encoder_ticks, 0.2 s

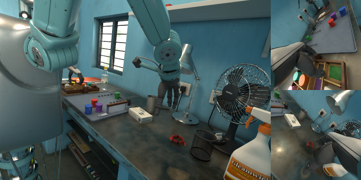R joints 24 147 -57 127 -1 15 118, 302 -500 206, 0 0 -100, 100 0 0, 96, tips 15 -12 123, 21 106 124, 4 106 125. L joints 42 72 -37 106 95 -60 -34, 455 325 90, 3 -1 -100, -56 83 -2, 61, tips 15 -9 125, 21 -85 125, 4 -84 125. Torso joints 328. Base. Camera -135 -672 376, 79 56 -25, 60 -79 13
2317,3719,1404,3489,2040,2223,3391,96,15,-12,123,21,106,124,4,106,125,2527,2866,1621,3259,3132,1363,1659,61,15,-9,125,21,-85,125,4,-84,125,328,0,0,2048

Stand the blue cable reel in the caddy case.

2317,3719,1403,3489,2040,2223,3391,96,15,-12,123,21,106,124,4,106,125,2534,2838,1601,3357,3058,1363,1771,60,15,-9,125,21,-84,125,4,-84,125,328,0,0,2048
